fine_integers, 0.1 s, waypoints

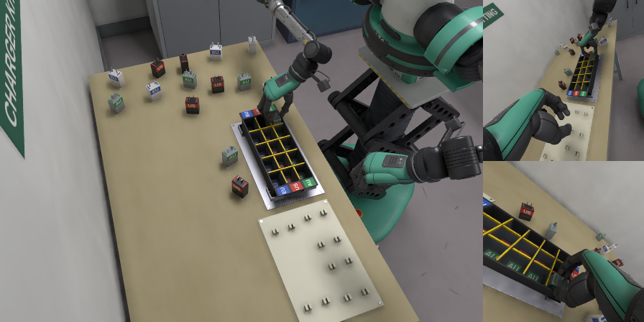R 432 -15 865, 4 1 -100, 99 -14 3, 25, tips 15 27 125, 24 66 126, 6 67 126, -10 43 56, -22 42 51. L 402 372 1004, 3 -4 -100, -62 78 -5, 13, tips 15 -33 124, 24 -61 126, 6 -61 125, -10 -41 66, -22 -39 60. Base. Camera 857 701 1751, -24 -54 -80, -92 40 0
43218,-1484,86529,23628,20428,515,2489,1523,2676,12481,2401,6606,12563,647,6724,12559,-998,4269,5568,-2215,4196,5091,40158,37165,100442,-10308,29490,-674,1342,1466,-3280,12419,2367,-6122,12559,627,-6122,12492,-1024,-4055,6596,-2172,-3938,5967,0,0,0

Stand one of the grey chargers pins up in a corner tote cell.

43204,-1498,86535,23629,20426,508,2843,1521,2531,12492,2404,6748,12568,646,6869,12567,-1016,4207,5617,-2180,4202,5105,40121,37159,100470,-10308,29490,-674,1368,1462,-3278,12420,2364,-6117,12561,625,-6127,12489,-1027,-4062,6547,-2149,-3940,5965,-1,0,0
